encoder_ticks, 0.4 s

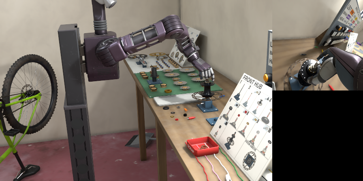R joints 115 17 -129 99 73 -76 146, 563 -88 164, 21 13 -97, 53 -85 0, 41, tips 12 3 105, 13 76 105, 6 36 62, -8 34 55, -18 32 50. Torso joints 662. Base. Camera -22 -1746 673, 12 94 -30, 99 -15 -6
3353,2245,584,3175,2884,1185,3707,41,12,3,105,13,76,105,6,36,62,-8,34,55,-18,32,50,662,0,0,2048

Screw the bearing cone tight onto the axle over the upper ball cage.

3349,2363,598,3211,2739,1378,3324,41,13,2,104,12,76,105,6,36,62,-8,34,55,-18,33,50,661,0,0,2048
